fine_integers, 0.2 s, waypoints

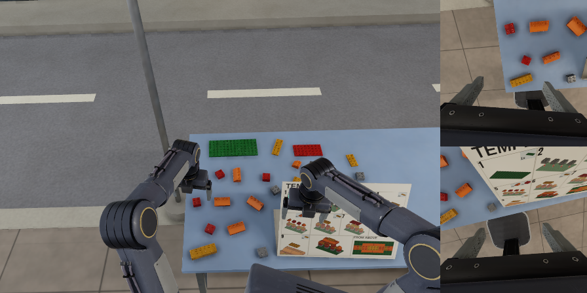R 417 -131 281, 0 0 -100, -11 -99 0, 100. L 514 216 241, 0 0 -100, -12 -99 0, 104. Base. Camera -61 85 1185, 64 4 -77, 3 -100 -2
41657,-13056,28081,31358,-1705,-39,10008,51363,21626,24083,-31351,1952,63,10438,0,0,0

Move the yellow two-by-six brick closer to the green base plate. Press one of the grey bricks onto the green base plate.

41563,-9984,26384,31112,-4278,-60,6734,49781,21099,21165,-31124,4638,-21,7078,1,2,-1
